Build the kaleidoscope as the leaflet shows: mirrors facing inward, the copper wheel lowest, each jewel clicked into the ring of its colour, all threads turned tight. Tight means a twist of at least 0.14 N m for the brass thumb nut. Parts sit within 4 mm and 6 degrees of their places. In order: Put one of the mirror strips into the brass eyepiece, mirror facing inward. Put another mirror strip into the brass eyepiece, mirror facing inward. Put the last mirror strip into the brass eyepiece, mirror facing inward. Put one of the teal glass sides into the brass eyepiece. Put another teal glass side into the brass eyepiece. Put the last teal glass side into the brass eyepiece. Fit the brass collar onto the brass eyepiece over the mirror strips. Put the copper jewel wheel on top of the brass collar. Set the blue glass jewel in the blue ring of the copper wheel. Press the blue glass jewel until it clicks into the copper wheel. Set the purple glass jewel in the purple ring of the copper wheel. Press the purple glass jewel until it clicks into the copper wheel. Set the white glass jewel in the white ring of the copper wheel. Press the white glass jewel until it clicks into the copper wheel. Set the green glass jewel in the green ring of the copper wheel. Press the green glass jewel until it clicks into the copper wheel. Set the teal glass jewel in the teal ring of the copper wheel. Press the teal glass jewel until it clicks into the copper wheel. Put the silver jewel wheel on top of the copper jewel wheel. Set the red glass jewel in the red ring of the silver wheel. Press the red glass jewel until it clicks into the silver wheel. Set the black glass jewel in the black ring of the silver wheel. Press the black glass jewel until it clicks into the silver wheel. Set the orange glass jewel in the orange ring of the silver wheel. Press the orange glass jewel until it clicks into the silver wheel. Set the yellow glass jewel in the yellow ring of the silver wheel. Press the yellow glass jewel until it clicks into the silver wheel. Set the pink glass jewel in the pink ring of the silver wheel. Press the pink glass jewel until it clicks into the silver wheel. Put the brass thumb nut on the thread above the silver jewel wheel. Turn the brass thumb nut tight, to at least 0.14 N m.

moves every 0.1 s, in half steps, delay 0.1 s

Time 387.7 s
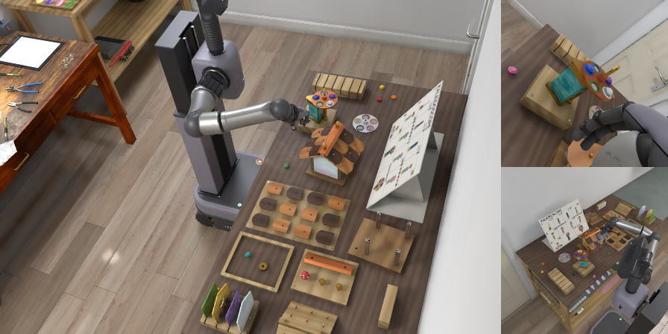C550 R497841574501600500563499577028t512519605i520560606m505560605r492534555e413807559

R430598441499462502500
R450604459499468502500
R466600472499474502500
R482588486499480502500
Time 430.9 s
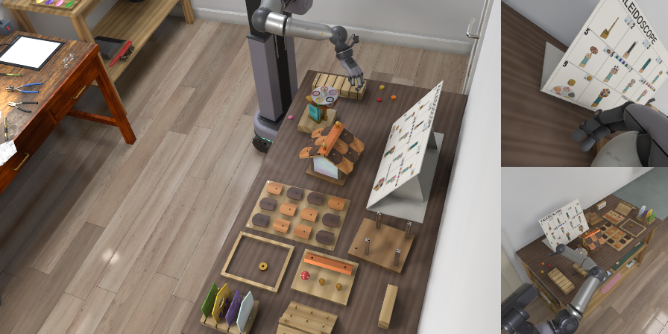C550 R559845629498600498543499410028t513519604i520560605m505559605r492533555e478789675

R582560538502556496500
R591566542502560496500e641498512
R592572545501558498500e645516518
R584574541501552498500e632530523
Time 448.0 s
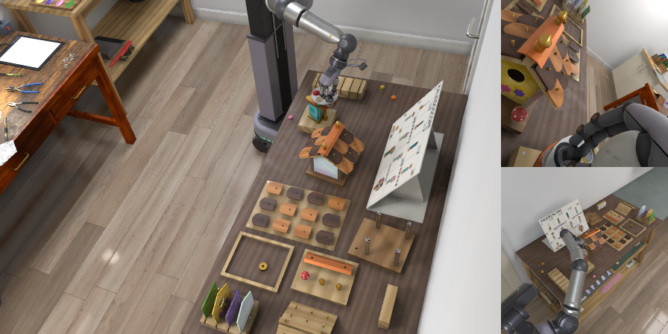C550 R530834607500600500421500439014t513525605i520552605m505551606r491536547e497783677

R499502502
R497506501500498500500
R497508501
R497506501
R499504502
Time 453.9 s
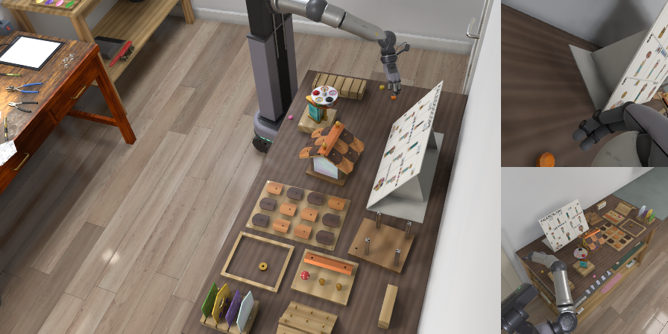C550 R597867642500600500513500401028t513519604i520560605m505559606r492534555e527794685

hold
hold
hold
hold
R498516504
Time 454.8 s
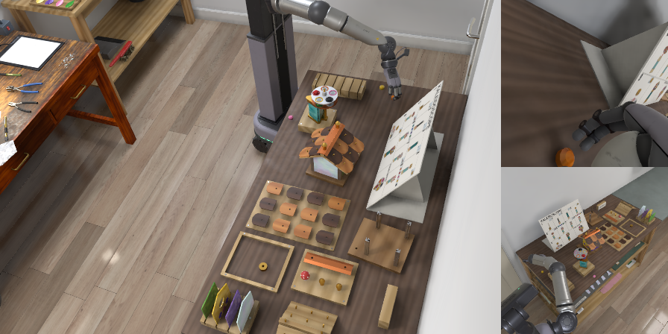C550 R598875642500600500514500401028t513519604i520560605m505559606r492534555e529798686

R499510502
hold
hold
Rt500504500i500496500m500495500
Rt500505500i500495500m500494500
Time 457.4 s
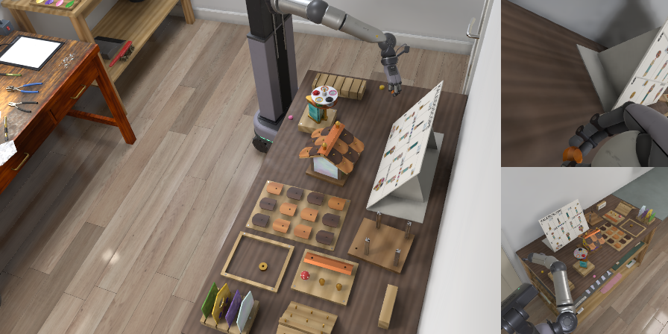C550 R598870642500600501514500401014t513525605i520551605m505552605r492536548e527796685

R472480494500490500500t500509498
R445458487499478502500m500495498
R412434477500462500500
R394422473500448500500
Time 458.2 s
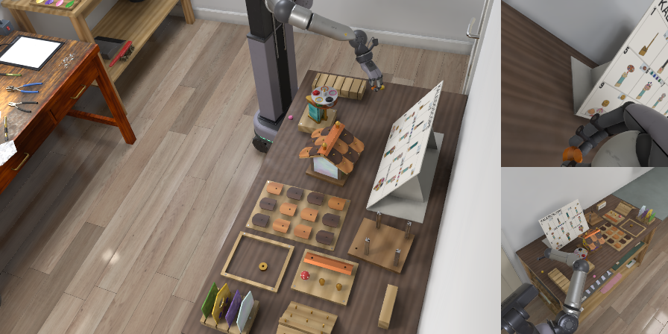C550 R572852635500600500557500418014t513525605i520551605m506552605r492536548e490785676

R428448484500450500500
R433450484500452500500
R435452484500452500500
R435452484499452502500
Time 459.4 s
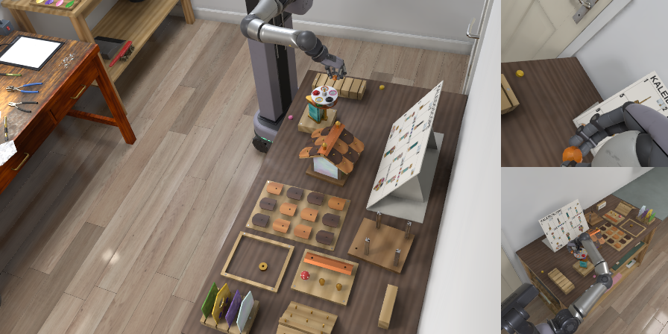C550 R535826625500600501599500490014t513525605i520551605m506552605r492536548e461798676

R451542487500462500500
R476556494499472502500
R494544499499484502500
R499524502499492502500
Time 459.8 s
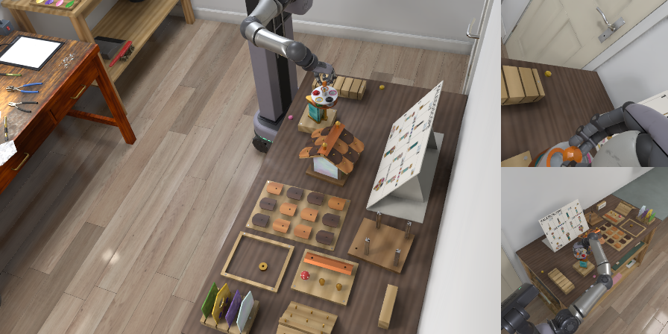C550 R527832622500600500599499512014t513525605i520551605m506552605r492536548e461800676

hold
hold
hold
R501502503
R501504503
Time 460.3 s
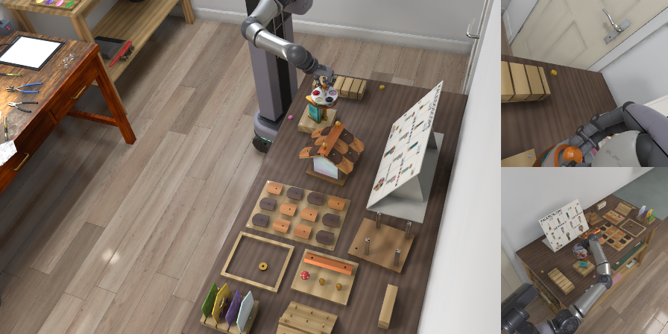C550 R527834622500600500599500514014t513525605i520551605m506552605r492536548e461800676

R501506503
R501506503
hold
hold
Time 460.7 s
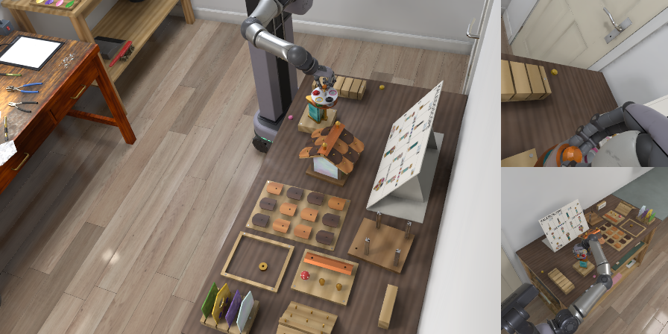C550 R527835623500600500599500514014t513525605i520551605m506552605r492536548e461801676

hold
hold
R501500503t500505499i500498499m500497499
Rt499500500i500499500m500499500
Rt500499500i500502500m500502500
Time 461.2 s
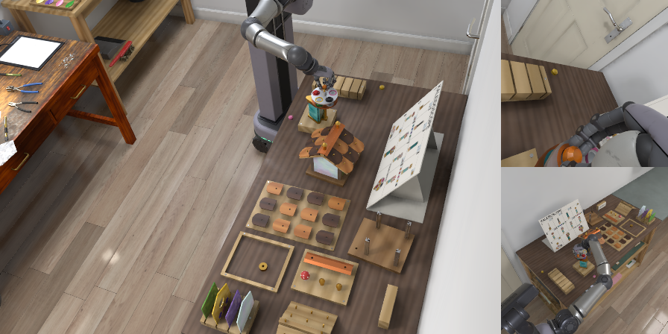C550 R527836623500600500599500514015t512524605i520551605m506552606r492536548e461801676

R501496503t500497500i500503500m500503500
R501486503t500497500i500505500m500504500
R504478502t500494500i500507500m500506500r500499502
R512476503t500497500r500499504
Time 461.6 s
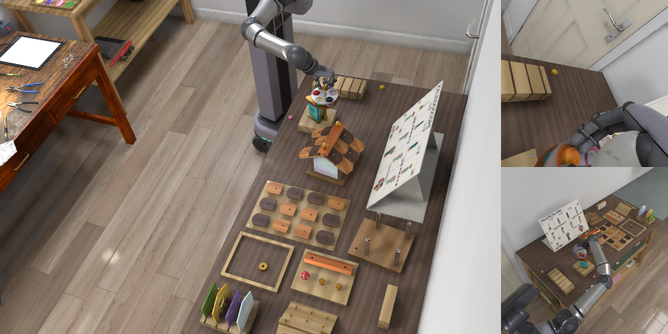C550 R527834623500600500599500514023t512520605i520556605m506556606r492535548e462800676

R520482504r500499505
R526492505r500499505
R526498505
R518500504r500500502
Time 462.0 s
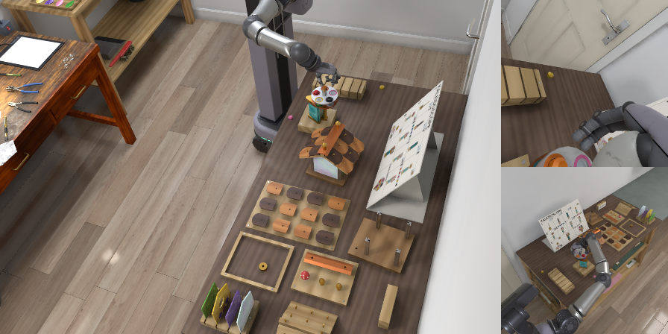C550 R530832623500600500599500514028t512519605i520559605m506560606r492534554e464798675

Rr500500501
Rr500500501
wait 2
R501502503
R500506504
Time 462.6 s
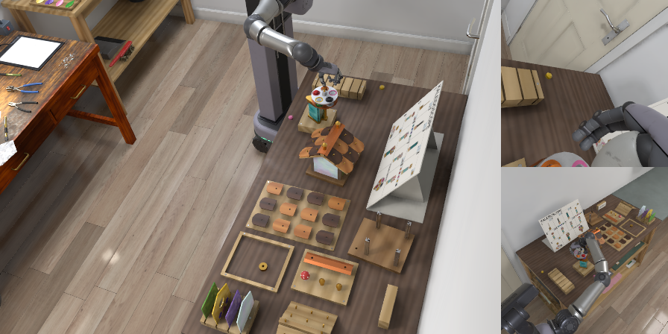C550 R532832623500600500599500514028t512519605i520559605m506560606r492534555e465798675

R500514504
R500518504
R500522504
R501528503
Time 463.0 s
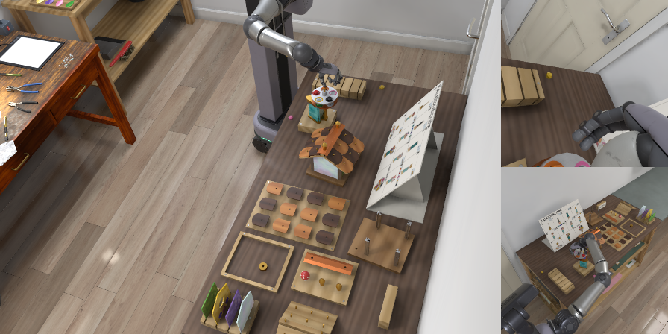C550 R532834623500600500599500514029t511518605i520559605m506560606r492534555e464798675

Rt502501500
R501526498t503501500
Rt504501500
Rt505502500
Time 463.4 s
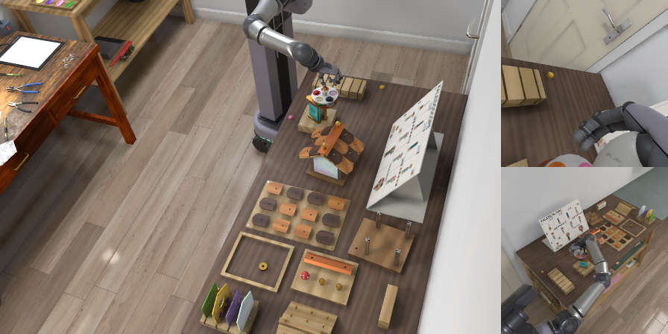C550 R532834624500600499599500514029t510518604i520559605m506560606r492534555e464798675

hold
Rt505501501
R503508499t506501501
R507482503
R530476517501498498500t506501501
R565490542499494497500e512496497
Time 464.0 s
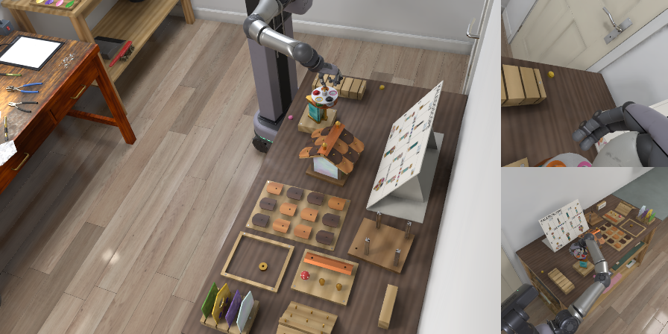C550 R532833624499600500599501514028t515519605i520559605m506560606r492534555e465798675

R593518563499490497500t498500500
R607548571500488500500t497499500
R611564571500486500500t497499500
R611570571500484500500
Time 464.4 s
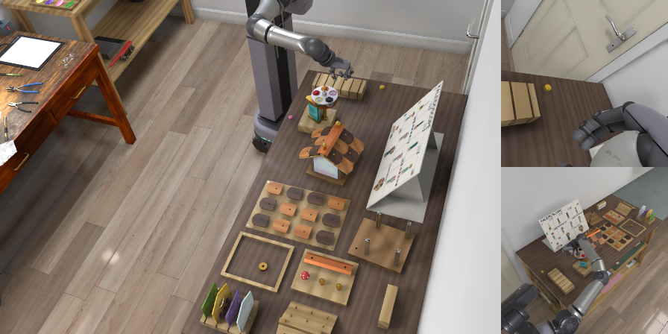C550 R547837633500600499598500520028t514519605i520559605m506560606r492534555e470796674

R611572571501484498500t499500500
R610570572501484498500
R608572572501484498500
R607572571498484499500
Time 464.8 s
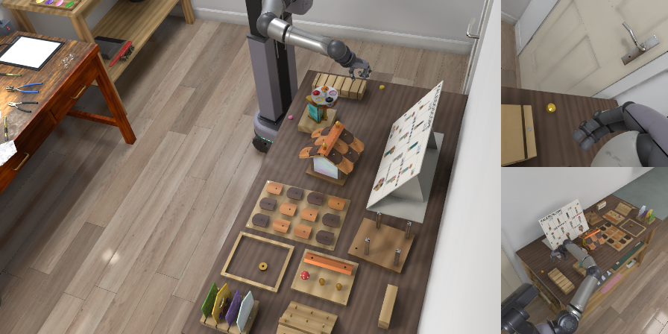C550 R566849645500600500596500529028t513519605i520559605m506560606r492534555e483795672

R600570566498486499500
R588566558500488500500
R571562547501490498500
R551560533
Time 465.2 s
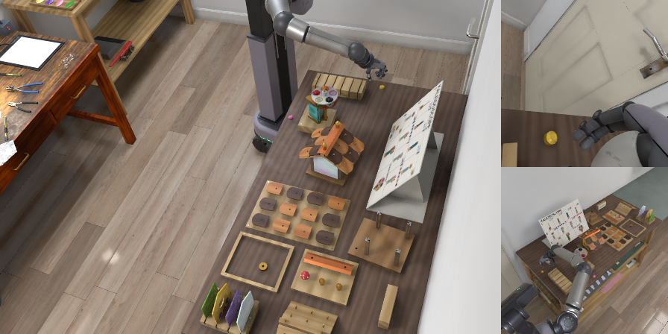C550 R581860654499600499593501536028t513519605i520559605m506560606r492534555e495796672

R532546523499496497500
R514528513
hold
hold
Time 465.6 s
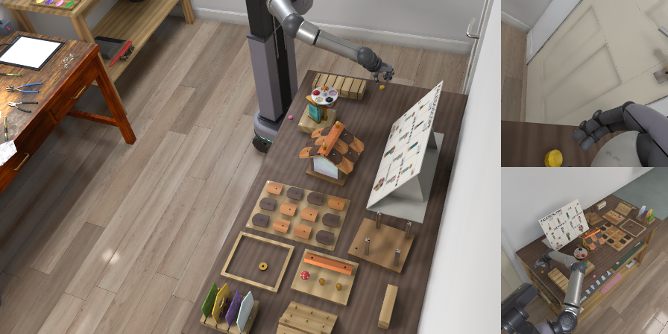C550 R588869659500600500592500539028t513519605i520559605m506560606r492534555e503800673

R499498502
hold
R499502502
R499518502
R499534502
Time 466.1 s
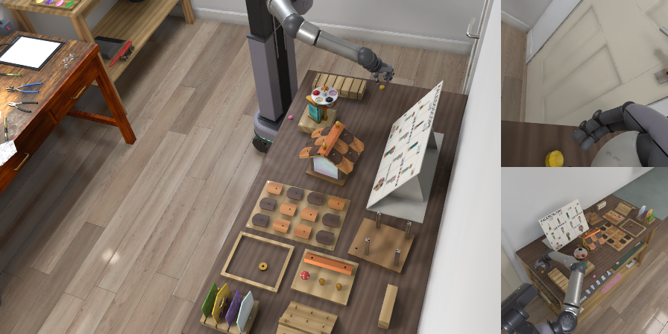C550 R588869659501600499592500539028t513519605i520559605m506560606r492534555e503801673

R499542502
R499536502
R499522502
hold
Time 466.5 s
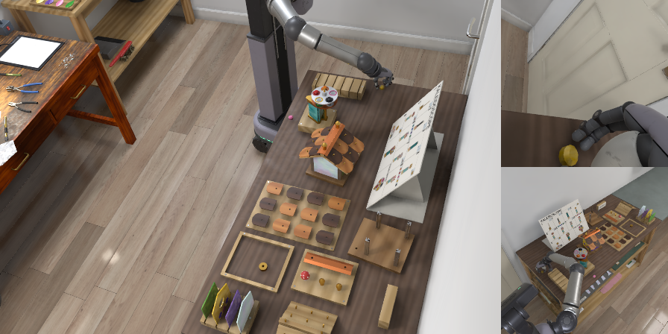C550 R588876658501600500592500539028t513519605i520559605m506560606r492534555e504804673

R498502504
hold
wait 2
Rt500506500i500495500m500494500
hold
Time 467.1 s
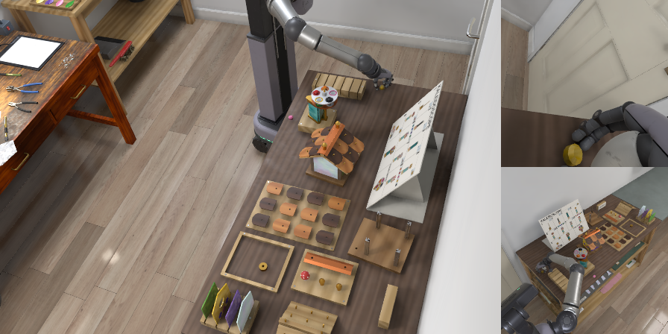C550 R588877659501600499592500539028t513519605i520559605m506560606r492534555e504804673

Rt500506500i500494500m500494500
Rt500505500i500494500m500494500
Rt500505500i500494500m500494500
Rt500502499i500499499m500498499
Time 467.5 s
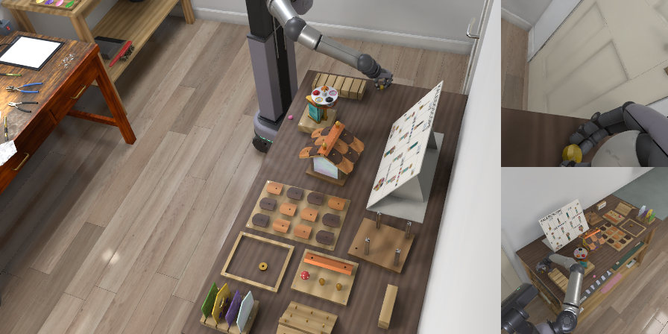C550 R588877659501600499592500539015t513525605i520553606m506553606r492534555e504804673

Rt500507498i499498499m499497498r500500499
Rt501511496i499497498m499496497r500500497
R499486502
R501464503t500510497i499495499m500495498
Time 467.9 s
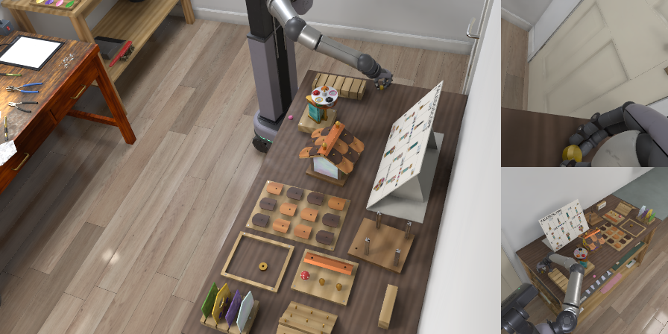C550 R588877659501600499592500539014t513526605i520552605m505552606r492534554e504804673

R500436500500510500500r500500498e482468501
R496414498500526500500t500509498r500500498e471448502
R492400494500542500500e462432507
R490398493500554500500r500500498
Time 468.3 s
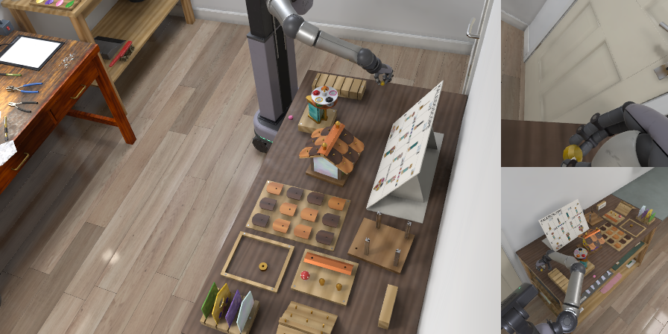C550 R588869658500600499594500534014t513526604i520552606m505552605r492534551e502800673

R489402491500560500500
R491406492500564500500
R489408491500566500500r500501498
R489408491500568500500
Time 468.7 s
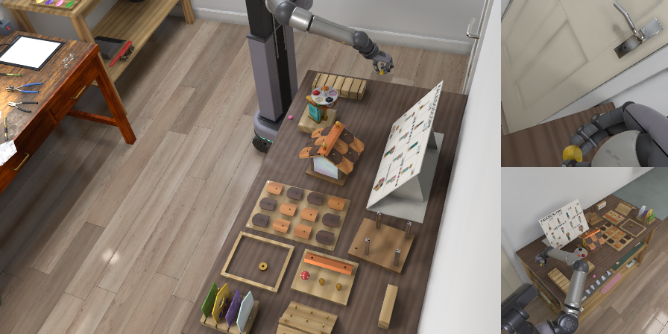C550 R586852656500600499600500501014t513526605i520552606m505552605r492534549e496785676

R488406488500568500500
R488402488500564500500
R488406488500556500500r500501499
R490414489500546500500e505446553
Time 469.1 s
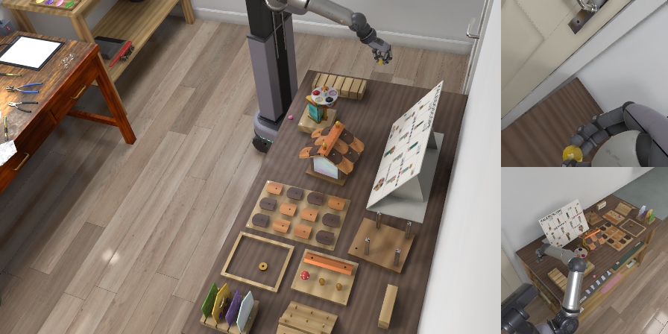C550 R584836654500600499593500463014t513526605i520552606m505552605r492535548e497768687

R492436492500532500500
hold
hold
R501496503
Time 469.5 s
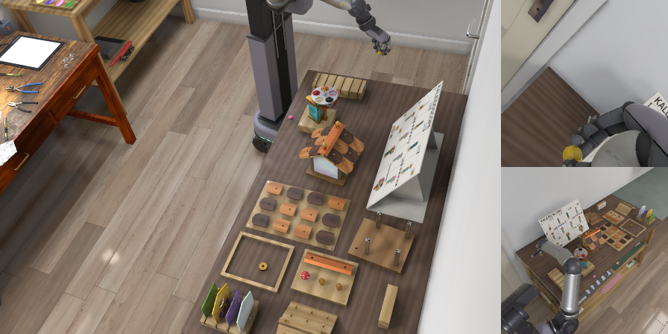C550 R583824652500600500583499444014t513526605i520552606m505552605r492536547e497760695

hold
hold
hold
hold
B498498496
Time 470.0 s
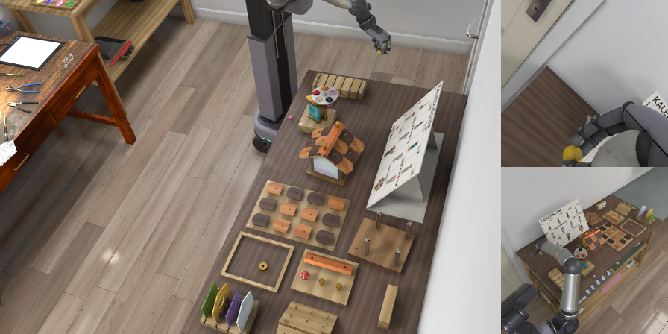C550 R583824652500600500583500444014t513526605i520552606m505552605r492536547e497760695

B492491483
B483481465
B475472449
B469467438
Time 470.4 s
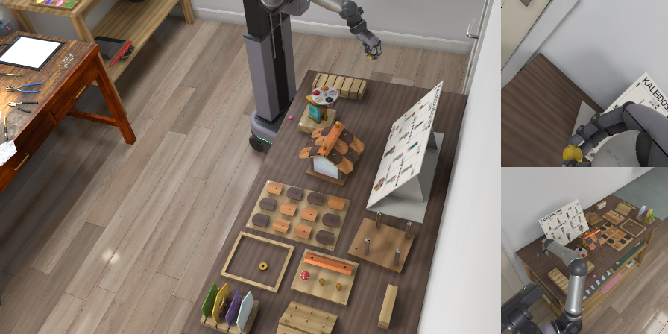C550 R563824643500600499577500436014t513526605i520552606m505552605r492536547e480760693

B467465435
B469467438
B475473448
B482481462
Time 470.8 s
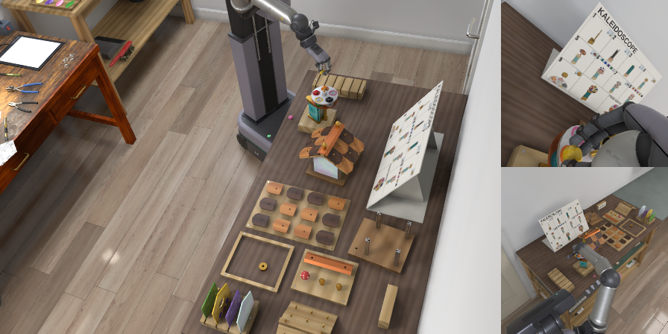C550 R516824630501600500565499424014t513526605i520552606m505552605r492536547e446760693

B491490480
hold
hold
hold
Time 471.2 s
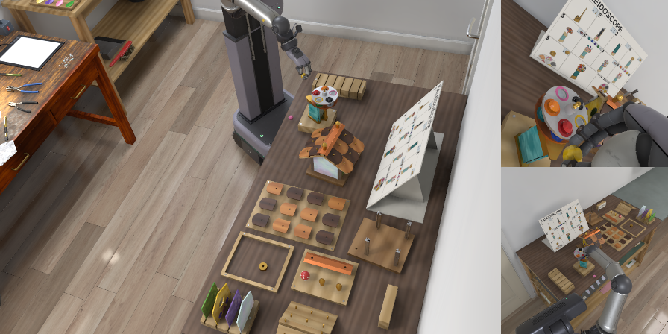C550 R509824629500600500562500421014t513526605i520552606m505552605r492536547e440760694

hold
hold
hold
hold
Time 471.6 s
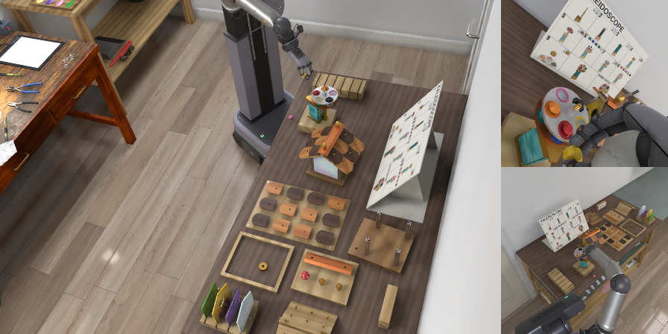C550 R509824628500600500562500421014t513526605i520552606m505552605r492536547e440760694

R515504480
R527510457
R540516434
R546522424
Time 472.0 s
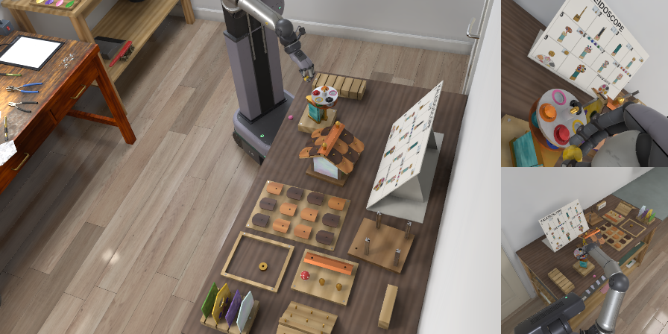C550 R512826622500600500562500422014t513526605i520552606m505552605r492536547e444764690

R545526428
R539528436
R530532452
R521532468
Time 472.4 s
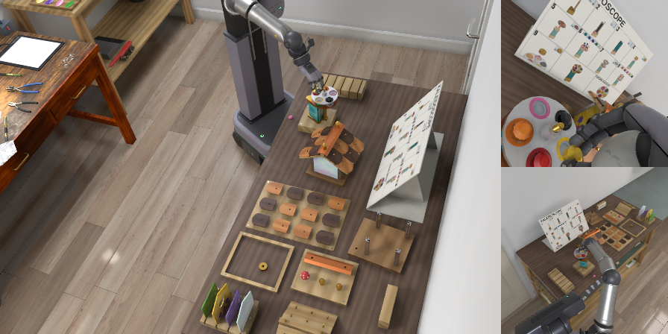C550 R519831611500600500562500421014t513526605i520552606m505552605r492536547e454775683

R512524483
hold
R502502501
hold
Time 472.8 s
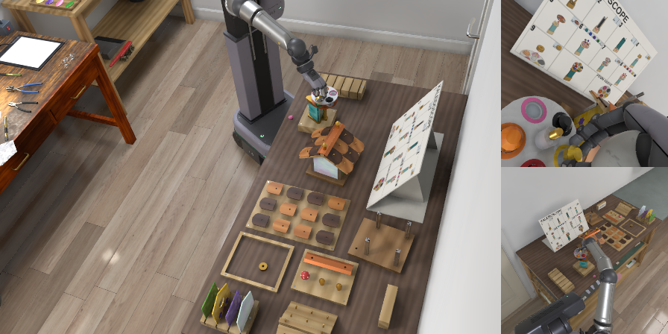C550 R520834608500600500562500422014t513526605i520552606m505552605r492536547e456778681

hold
R499502502
R499504502
R498506504
R498506504
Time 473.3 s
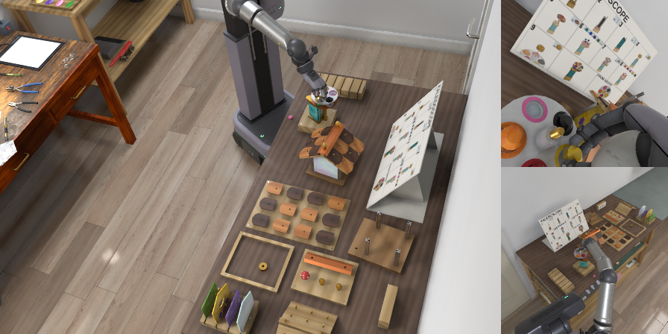C550 R520835608500600500562500421014t513526605i520552606m505552605r492536547e456778681

Rt499509497m500496499
R501500503
hold
hold
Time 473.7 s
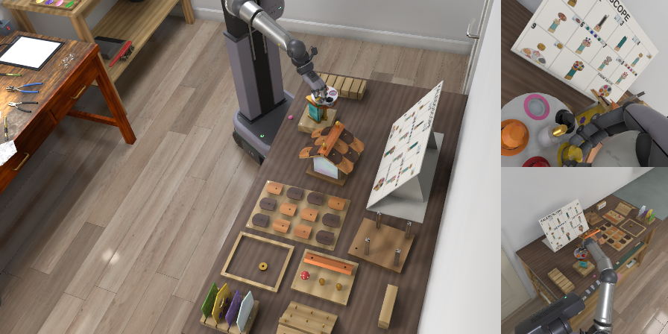C550 R520836608500600500562500421014t512526604i520552606m505553606r492536547e456778681

hold
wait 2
R501500503t501505499i500498499m500497499
Rt501500500i500499500m500499500
Rt500498500i500502500m500502500
